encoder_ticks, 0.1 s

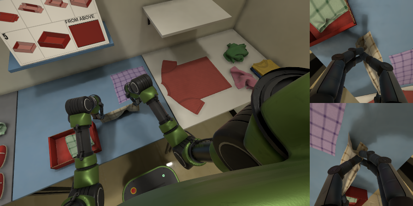R joints -12 6 108 11 -75 164, 538 -103 105, 0 0 -100, -88 -48 1, 0, tips 0 -9 145, 12 3 146, -12 2 146. L joints -13 6 108 10 -75 165, 537 97 105, 0 0 -100, 88 -48 0, 0, tips 0 5 144, 12 -3 146, -12 -2 146. Torso joints 653. Base. Camera 95 -27 842, 46 -21 -86, -41 -91 0
1910,2114,3278,2171,1189,3916,0,0,-9,145,12,3,146,-12,2,146,1901,2113,3278,2166,1193,3926,0,0,5,144,12,-3,146,-12,-2,146,653,0,0,2048

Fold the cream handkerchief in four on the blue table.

1905,2083,3301,2169,1196,3918,0,0,17,130,12,-16,136,-12,-17,135,1895,2082,3302,2162,1199,3931,0,0,-19,129,12,15,136,-12,16,135,653,0,0,2048
